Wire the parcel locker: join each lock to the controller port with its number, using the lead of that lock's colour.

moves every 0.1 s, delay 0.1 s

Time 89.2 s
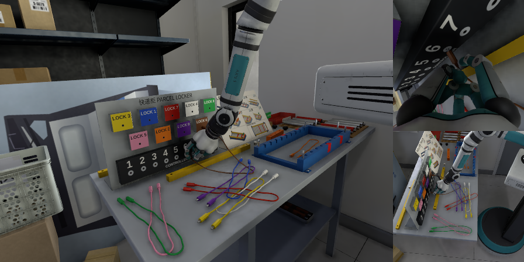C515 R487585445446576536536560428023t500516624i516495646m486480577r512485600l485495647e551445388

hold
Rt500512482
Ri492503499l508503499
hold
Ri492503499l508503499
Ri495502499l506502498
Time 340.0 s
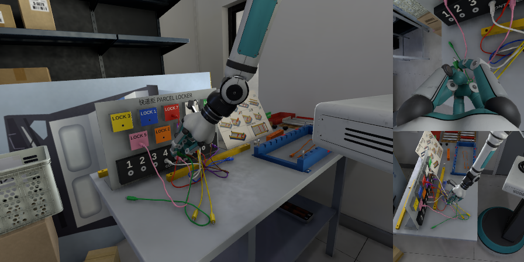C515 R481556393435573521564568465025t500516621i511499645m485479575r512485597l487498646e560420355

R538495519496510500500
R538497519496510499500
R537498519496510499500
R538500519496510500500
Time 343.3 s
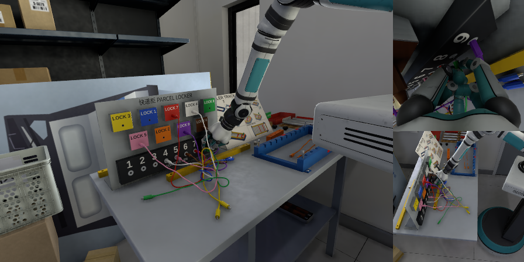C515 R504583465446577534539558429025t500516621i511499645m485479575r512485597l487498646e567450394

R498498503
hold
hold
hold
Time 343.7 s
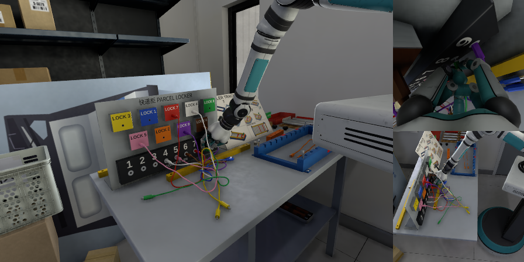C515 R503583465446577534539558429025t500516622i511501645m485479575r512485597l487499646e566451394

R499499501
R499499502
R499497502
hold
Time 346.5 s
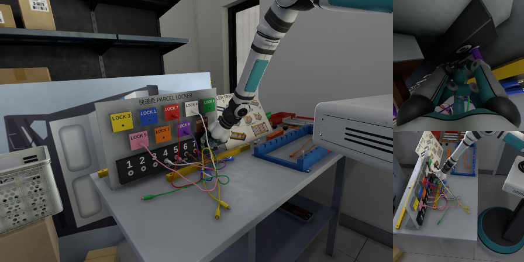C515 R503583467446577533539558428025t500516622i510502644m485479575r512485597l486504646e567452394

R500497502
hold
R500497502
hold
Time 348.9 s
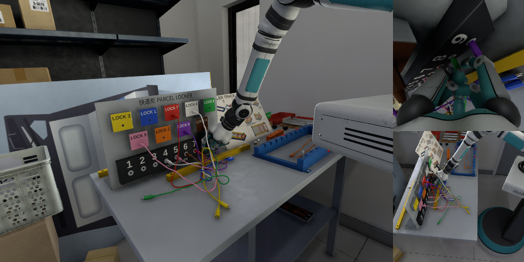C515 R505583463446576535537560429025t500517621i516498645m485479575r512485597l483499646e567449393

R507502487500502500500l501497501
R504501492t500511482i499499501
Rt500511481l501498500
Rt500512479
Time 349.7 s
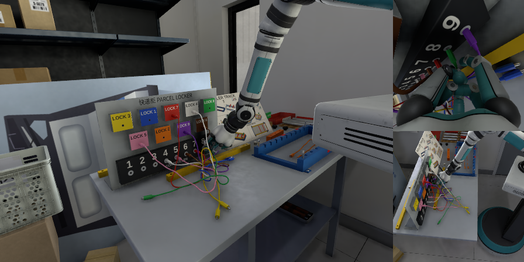C515 R507584460446576536536559428025t500516622i514496647m485479575r512485597l486496647e567448393

Rt500511482
Rt500512481i496501499l507502498
Rt500512479i494501497l509503495
Rt500512480i492501495l512504493
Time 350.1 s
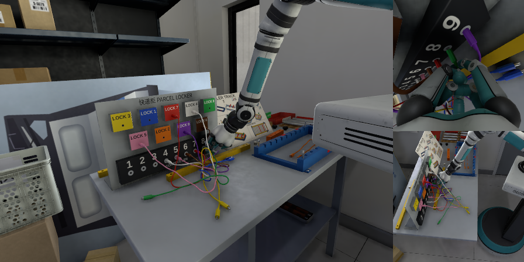C515 R507584460446576536536559428025t500516622i509498647m485480575r512485597l491497647e567448393

Rt500511483i489501493l513504491
R502499499i487501491l514504490
Ri485501490l514503490
Rt500511482i483501490l515503490
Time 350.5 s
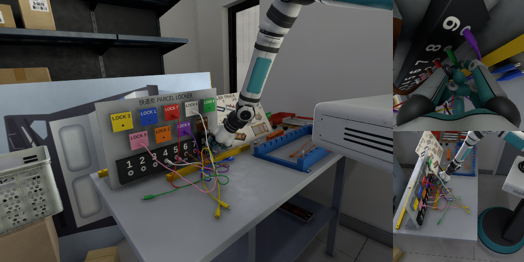C515 R507584460446576536536559428025t500517622i508498646m485480575r512485597l493498646e567448393

hold
hold
R500497501
R499495504
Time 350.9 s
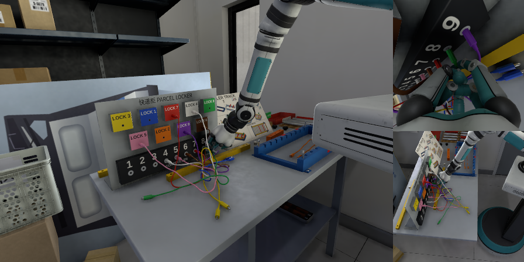C515 R507584460446576536536559428025t500517621i508498646m485480575r512485597l493498646e567448393

R499494505
R498494507
R497495508
R495496508t500511481i499495501l503494500
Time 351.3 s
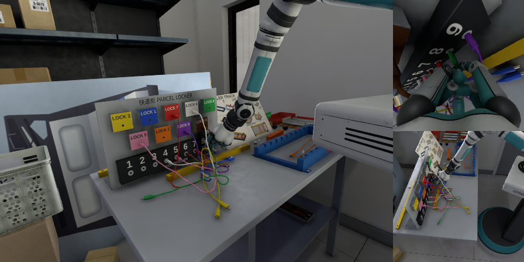C515 R506583462447577536536559428025t500516622i507502645m485479575r512485597l492503645e567448393

R494496509t500512480i498490501l505488500
R494495509i498486502
R495494509t500511483i497487500l507488499
R494493511i496487500
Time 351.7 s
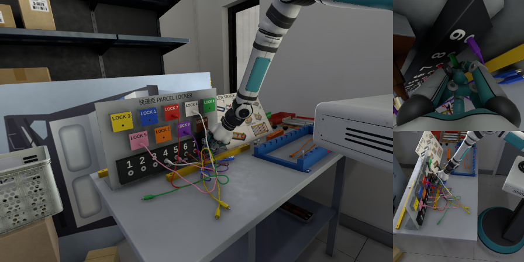C515 R505583463447577535537558428025t500517620i508502646m485480575r512485597l492502646e567449393

R492493513i495487499l507488499
R491493515502500501500
R490493516503500502500
R490493517504501503500
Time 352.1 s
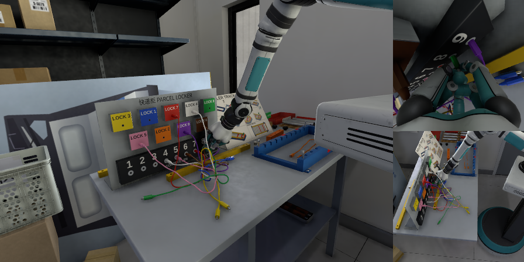C515 R505582464447577535537558428025t500517622i508505645m485480575r512485597l493506645e566450393

hold
Ri497487501l502486501
Ri497487502l500486501
R491494515i498486503l498485502
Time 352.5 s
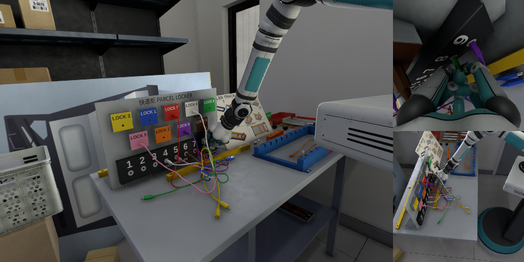C515 R504582465447576537536560428025t500517620i508508644m485480575r512485597l493509644e566450393

Ri499486504l497485503
Rt500511482i502485505l496485505
Rt500511480i504485505
R490494513503500503500
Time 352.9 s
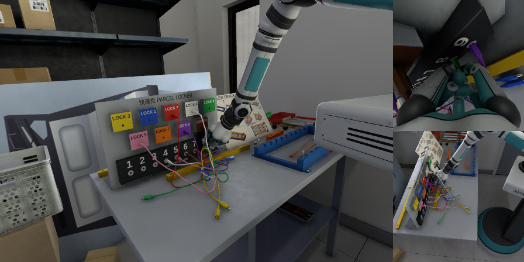C515 R504582466447576537536560428025t500517620i507511644m485480574r512485597l490510643e566450393

R489494515504501504500
R491495513503501503500
R494496508500500500500
R497497503498499499500
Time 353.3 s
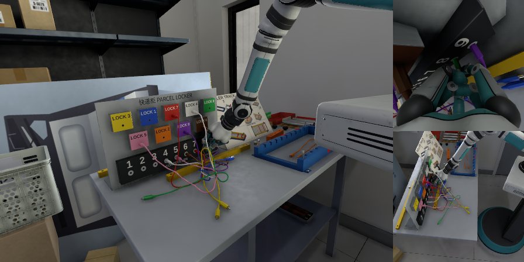C515 R504582466446576537535560429025t500517620i508510644m485480574r512485597l490510643e566450393

R499498501
R501500499i497487501l510489499
R502500496i498487501l514492496
R504500493t500511482i498486500l515492495
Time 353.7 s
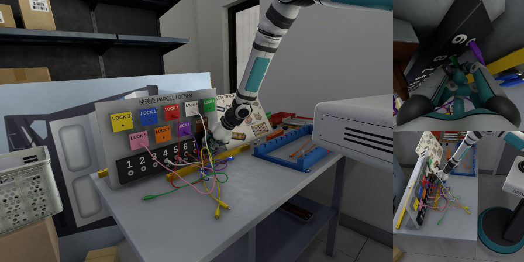C515 R505583464446576536536559428025t500516620i509504645m485480574r512485597l488494649e567449393

R505501492t500511483i497487500l516496494
R505501494i493488498
R504499496i488490495l514502493
hold
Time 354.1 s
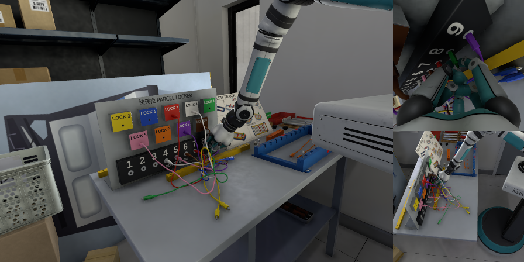C515 R506584462446576536536560428024t500516622i511494648m485480574r512485597l490485650e567449393

hold
Rt500512479
Rt500508488i503499500l487511501
Rt500511483i505499500
Ri506499500l487511501
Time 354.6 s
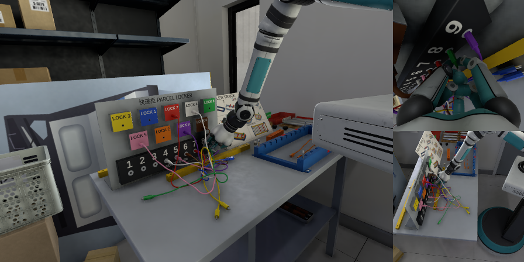C515 R506584461446576536536560428024t500516621i510492648m485480575r512485597l489486650e567449393

Ri505499501l493505499
Rt500511481i502502500l503501497
Rt500512479i500503499l507499496
Rt500512478l506498497
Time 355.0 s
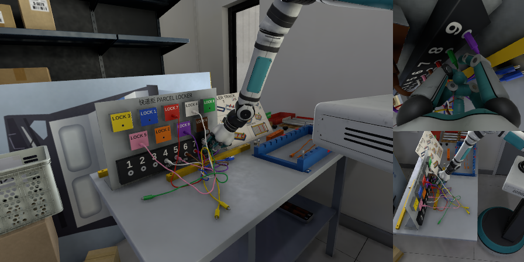C515 R506583461446576536536560428024t500516623i516491648m485480575r512485597l478497649e567448393

Ri500502499
Rt500511482
Rt500511483l501499500
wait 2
R505488491t500512480
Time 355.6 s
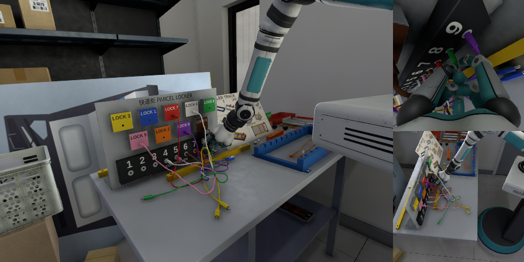C515 R506583461446576536536560428024t500516622i515495646m485480575r512485597l484495646e567448393

R508475483500499500500t500512479
R506462478502496500500
R500455476505492501500t500511483
R491453475507488502500
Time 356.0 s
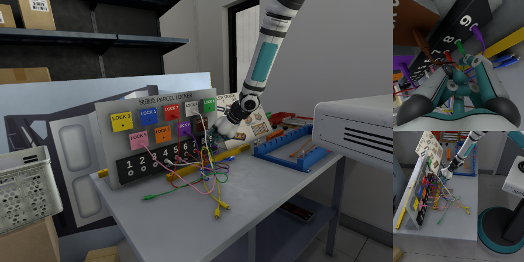C515 R508571454444575536539562432025t500517621i515495646m485480575r512485597l485495646e570439388

R483455473508485502500
R475466466508481501500
R469479460507479501500t500511480
R465491457507477501500t500512479
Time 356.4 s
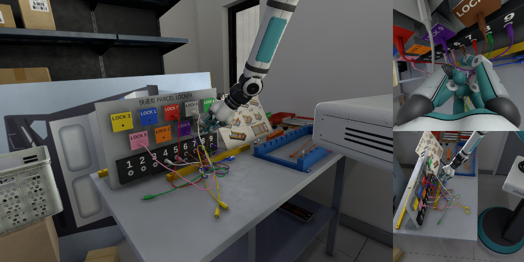C515 R500554440434569529552570451024t500516623i515495646m485480575r512485597l485495646e572426376

R464497456507475502500
R464500456507475502500t500511483
R464501456507476502500
R464508456506476503500
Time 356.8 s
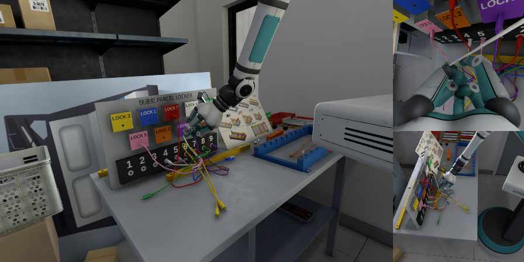C515 R482553418425565509563576484024t500516622i516495646m485480575r512485597l495495641e565426371

R466517457505476503500
R470532463504479502500t500511480
R474544469502481501500t500512479
R478549474501484500500
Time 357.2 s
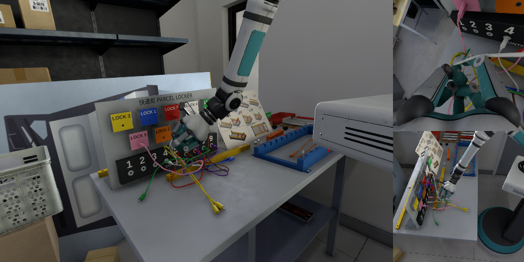C515 R471563405422562491562578506024t500516621i519497647m485480575r512485597l500495638e558433373

R483545483501488500500t500511483
R490536490501492500500
R493527494501496500500
R497512498
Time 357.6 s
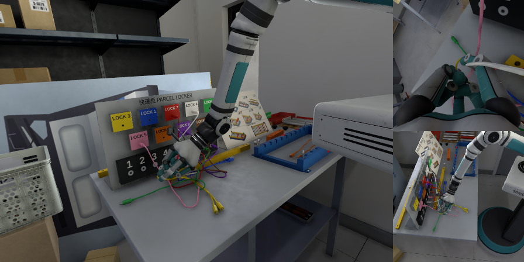C515 R464581397425563480560578517024t500516622i517495647m485480575r512485597l485495646e547450378

Rt500511480
R501499500500500500500t500512479
R502499500
Rt500511482
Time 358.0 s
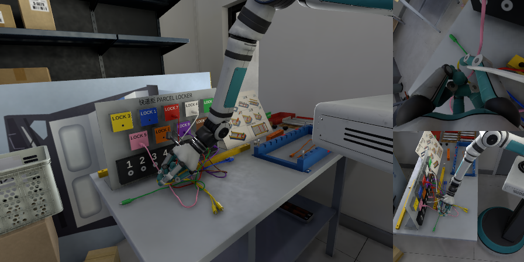C515 R463583397425563479560578517025t500517620i516495647m485480575r512485597l485495646e546453379

Rt500511483
hold
hold
Rt500511480
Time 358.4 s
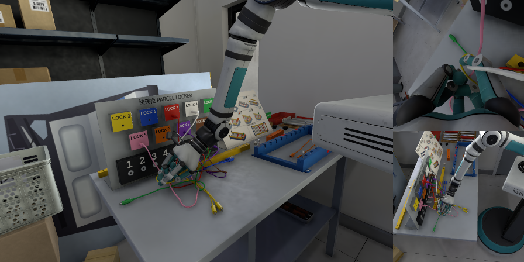C515 R464583397425563479560578517024t500516622i516495647m485480575r512485597l485495646e546453379

Rt500512479
R500499500
R491499499t500511482
R479499498t500511483
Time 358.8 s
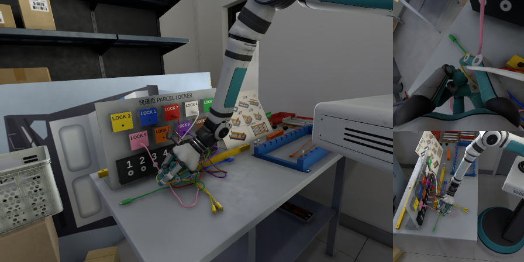C515 R463583397425563479560578517025t500517621i516495647m485480575r512485597l485495646e546453379

R476499499500496501500
R480499500499492502500
R483499500499488502500t500511480
R484499500499484502500t500512479
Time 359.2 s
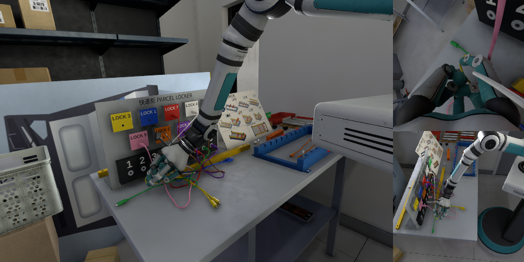C515 R453583397426561472557579521024t500516622i516495646m485480575r512485597l485495646e543458378

R485499500500486501500
R485499500501492500500t500511482
R488499498501496500500t500511483
R495499497500498500500
